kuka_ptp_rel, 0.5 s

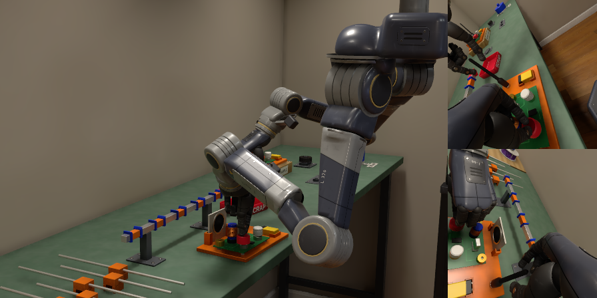R joints 42 55 -83 110 48 -71 15, 439 -40 139, 0 0 -100, 69 72 0, 14, tips 15 26 124, 15 67 126, 6 43 74, -10 40 66, -21 39 59. L joints 68 22 -77 109 55 -92 -55, 368 114 67, 1 0 -100, -19 98 0, 0, tips 15 -38 124, 16 -55 125, 7 -44 74, -10 -41 66, -22 -39 60. Torso joints 623. Base. Camera -262 1385 533, 47 -86 -19, -88 -48 1

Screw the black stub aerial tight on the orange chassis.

R: PTP_REL {A1 0.07, A2 -0.01, A3 -0.02, A4 0.04, A5 0.01, A6 -0.01, A7 -0.02}
R: GRIP(1.1)
R: SET_thumb({thumb_x 0.2, thumb_y 5.2, thumb_z 0.0})
R: SET_index({index_x 1.1, index_y -10.0, index_z -0.7})
L: GRIP(8.4)
L: SET_index({index_x 0.1, index_y -1.4, index_z -0.4})
